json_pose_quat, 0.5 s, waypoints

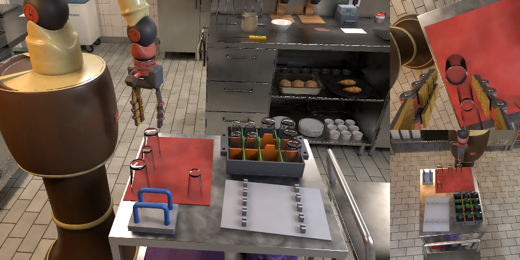R 338 -150 147, 0 0 -100, 93 -36 1, 58. Base. Camera 461 -1072 699, 2 84 -54, 100 -2 0
{"arm": {"position": [0.338, -0.150, 0.147], "rotation": [0.003, 0.824, 0.567, 0.000], "gripper": 0.058}, "base": [0.000, 0.000, 0.000]}

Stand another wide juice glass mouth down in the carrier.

{"arm": {"position": [0.342, -0.150, 0.113], "rotation": [0.001, 0.825, 0.565, 0.000]}}
